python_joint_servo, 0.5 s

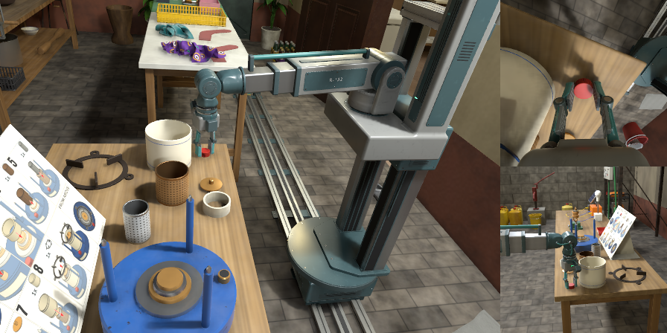R joints -7 86 45 72 0 -86 -105, 623 68 18, 0 -1 -100, -93 -37 0, 32. Torso joints 593. Camera 723 1082 637, -21 -81 -55, -98 18 10
arm.servo_j([-0.120, 1.506, 0.045, 0.072, -0.006, -1.503, -1.829])
arm.gripper.move(0.032)
torso.move(0.593)

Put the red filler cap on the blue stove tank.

arm.servo_j([-0.132, 1.549, 0.044, 0.071, -0.006, -1.547, -1.813])
arm.gripper.move(0.022)
